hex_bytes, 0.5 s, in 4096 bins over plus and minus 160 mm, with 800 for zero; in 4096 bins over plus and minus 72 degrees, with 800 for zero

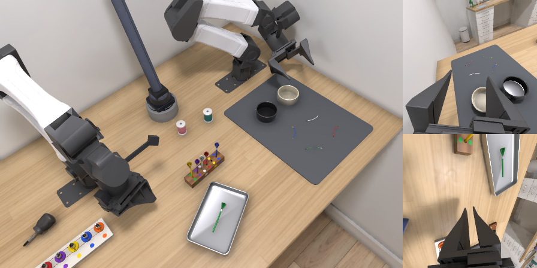R -179 691 332, 35 89 -28, 77 -45 -46, 14. L 237 631 693, 46 37 -80, -86 40 -31, 75. Camera 761, -6 80 60, 100 8 0

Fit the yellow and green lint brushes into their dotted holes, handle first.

9537C97BC8306A44A9D03800800800800800800000
